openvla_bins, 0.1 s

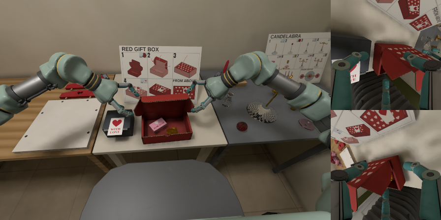R 134 -38 588, -58 44 69, 54 84 -8, 90, tips 0 -54 146, 46 26 146, -46 26 147. L -152 -21 562, 57 45 69, 53 -84 10, 89, tips 0 53 147, 45 -27 147, -46 -26 146. Base. Camera 561, 0 -66 -75

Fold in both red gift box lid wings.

130 123 124 110 131 142 147 128 128 128 128 128 128 125 130 128 130 123 127 109 123 109 143 128 128 128 128 128 128 128 128 128 128 128 128
